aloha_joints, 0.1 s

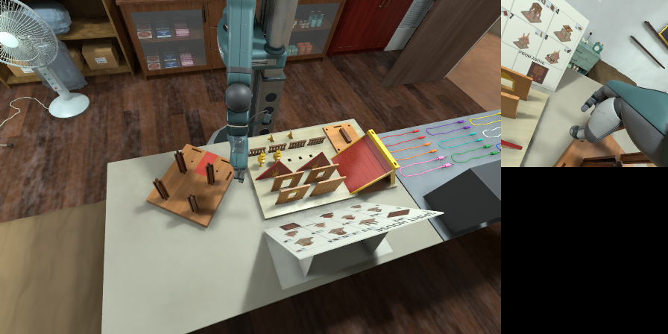R joints -81 48 86 8 8, 151 670 964, -8 3 -100, 27 96 1, 22, tips 15 21 124, 15 72 126, 6 44 74. Torso joints 708. Base. Camera 243 1040 1588, -17 -52 -84, -98 18 8
[-1.407, 0.838, 1.505, 0.142, 0.142, 0.23, 0.015, 0.021, 0.124, 0.015, 0.072, 0.126, 0.006, 0.044, 0.074, 0.708, 0.000, 0.000, 0.000]

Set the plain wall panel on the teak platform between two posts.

[-1.409, 0.837, 1.508, 0.140, 0.143, 0.22, 0.015, 0.021, 0.124, 0.015, 0.072, 0.126, 0.006, 0.043, 0.074, 0.708, -0.014, -0.001, 0.095]
